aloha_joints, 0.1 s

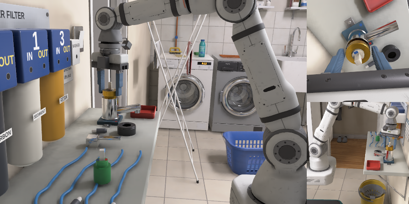R joints 20 19 84 0 77 98, 566 -180 106, 0 0 -100, -89 46 0, 57. Torso joints 302. Camera 424 739 311, 0 -97 -25, -100 -1 3
[0.343, 0.335, 1.467, 0.003, 1.337, 1.705, 0.51, 0.302]

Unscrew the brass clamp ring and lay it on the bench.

[0.343, 0.336, 1.467, 0.003, 1.336, 1.703, 0.15, 0.302]
